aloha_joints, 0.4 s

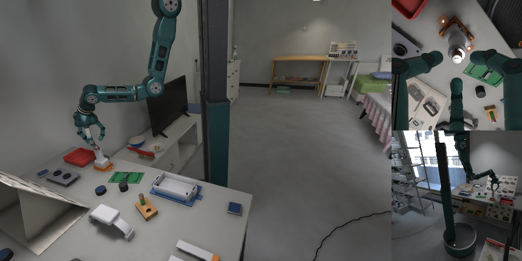R joints -17 13 87 -24 -67 -142, 505 88 163, 0 0 -100, -95 31 0, 44, tips 0 -30 152, 26 15 152, -26 15 152. Torso joints 834. Base. Camera 130 938 601, -13 -87 -47, -98 18 -6
[-0.299, 0.226, 1.516, -0.415, -1.174, -2.478, 0.30, 0.000, -0.030, 0.152, 0.026, 0.015, 0.152, -0.026, 0.015, 0.152, 0.834, 0.000, 0.000, 0.000]

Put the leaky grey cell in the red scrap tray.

[-0.301, 0.227, 1.447, -0.429, -1.112, -2.445, 0.23, 0.000, -0.025, 0.152, 0.022, 0.013, 0.152, -0.022, 0.013, 0.152, 0.834, 0.000, 0.000, 0.000]
